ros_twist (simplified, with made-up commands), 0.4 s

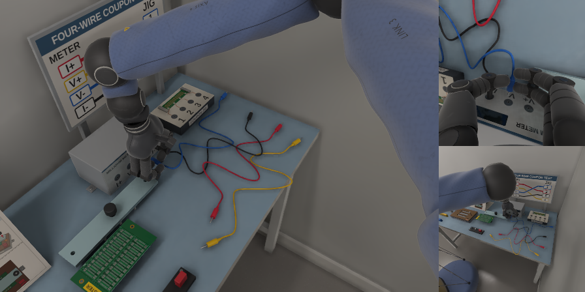R 800 -342 41, 7 -20 -98, -41 89 -21, 5, tips 0 -15 158, 15 12 159, -15 13 160. Base. Camera 230 -89 759, 53 -43 -73, -63 -78 0

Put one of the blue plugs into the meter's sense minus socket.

twist: {linear: {x: 0.008, y: 0.003, z: -0.004}, angular: {x: 0.00, y: 0.00, z: 0.00}}
gripper: {position: 0.000}
thumb: {thumb_x: 0.000, thumb_y: 0.000, thumb_z: 0.000}
index: {index_x: 0.000, index_y: 0.000, index_z: 0.000}
middle: {middle_x: 0.000, middle_y: 0.000, middle_z: 0.000}
cmd_vel: {linear: {x: 0.000, y: 0.000}, angular: {z: 0.000}}
